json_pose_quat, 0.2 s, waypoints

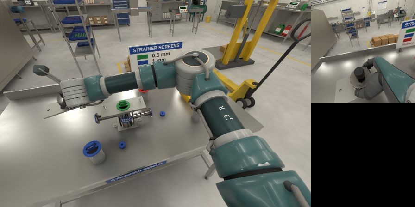R 624 190 174, 27 66 -70, 92 -38 0, 63, tips 13 8 124, 22 85 125, 5 86 125, -10 42 56, -22 41 51. Base. Camera 135 -26 517, 70 -23 -68, -31 -95 0
{"arm": {"position": [0.624, 0.190, 0.174], "rotation": [0.217, -0.766, -0.512, -0.323], "gripper": 0.063, "thumb": [0.013, 0.008, 0.124], "index": [0.022, 0.085, 0.125], "middle": [0.005, 0.086, 0.125], "ring": [-0.010, 0.042, 0.056], "little": [-0.022, 0.041, 0.051]}, "base": [0.000, 0.000, 0.000]}

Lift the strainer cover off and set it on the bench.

{"arm": {"position": [0.640, 0.260, 0.099], "rotation": [0.218, -0.764, -0.514, -0.324], "gripper": 0.049, "thumb": [0.019, 0.053, 0.112], "index": [0.022, 0.063, 0.122], "middle": [0.005, 0.063, 0.120], "little": [-0.021, 0.041, 0.051]}}
